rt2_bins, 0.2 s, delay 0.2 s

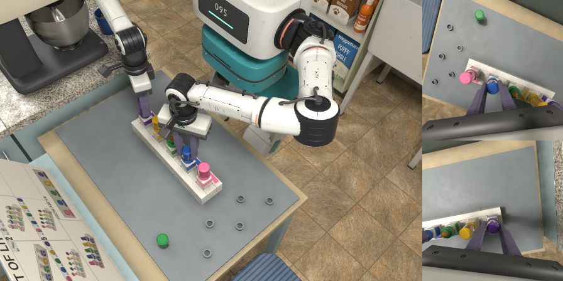R 408 -53 128, 0 0 -100, -34 -94 0, 38. L 412 163 129, 0 0 -100, 50 -87 0, 31. Base. Camera 745 640 1019, -38 -43 -82, -76 66 1

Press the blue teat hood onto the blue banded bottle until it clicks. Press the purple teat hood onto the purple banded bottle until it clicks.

0 128 128 128 128 128 128 163 128 128 128 128 128 128 149 128 128 128
